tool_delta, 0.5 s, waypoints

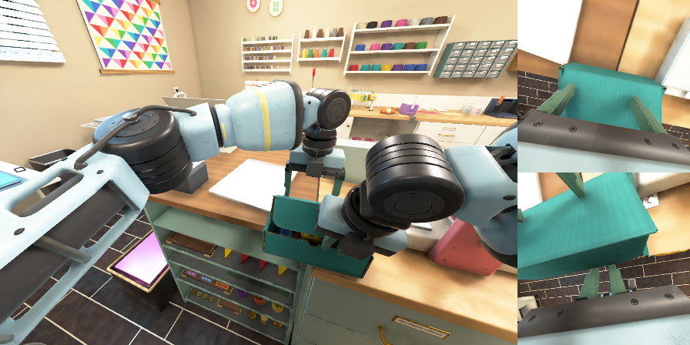R 147 292 220, -3 95 32, 94 14 -32, 18. L 129 266 351, 1 100 -1, 95 -1 -31, 100. Base. Head 18 30. Camera 1239, 0 50 87, 100 0 0

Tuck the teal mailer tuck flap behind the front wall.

R502504508500487501499 L498501505502499501501 B500500500
